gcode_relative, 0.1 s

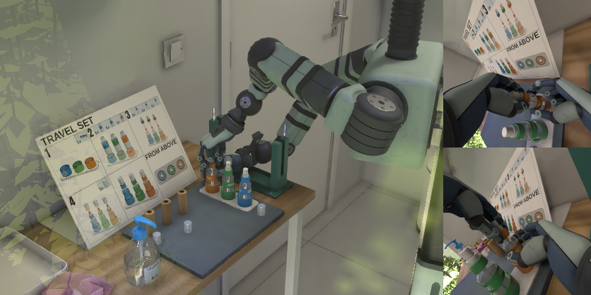R 514 -26 69, -6 100 -3, 100 6 0, 24, tips 11 22 104, 19 58 105, 2 58 105, -8 36 47. L 513 -22 106, 0 1 -100, -82 -58 -1, 15, tips 12 -26 104, 20 -55 105, 5 -53 105, -8 -36 47. Base. Camera -63 1332 953, 33 -81 -48, -93 -37 0

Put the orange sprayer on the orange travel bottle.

T1 G91 G1 X0.0 Y0.0 Z0.0 A0.0 B0.0 C0.0 S9.4
T2 G91 G1 X0.0 Y0.0 Z0.0 A0.0 B0.0 C-5.5 S0.0
T2 M100 (index) 0.0 -1.3 0.4
T2 M100 (middle) 0.3 -1.1 0.5
